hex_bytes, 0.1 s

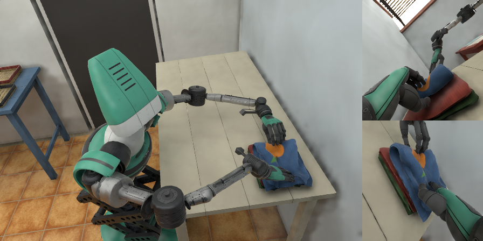R 254 922 634, -3 100 -8, 87 7 49, 45, tips 56 89 74, 27 144 97, 4 154 101, -18 146 97, -40 123 85. L 321 887 835, 8 68 -73, -8 74 67, 33, tips 14 -23 125, 21 -71 126, 4 -71 125, -12 -72 122, -27 -74 109. Base. Camera 1751, -7 65 76, 99 11 0

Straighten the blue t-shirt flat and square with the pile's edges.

800800800800800800898800800800800800800800800800800800800800800800800800800800800800A67800800800800800800800800800800800800800800800800800800
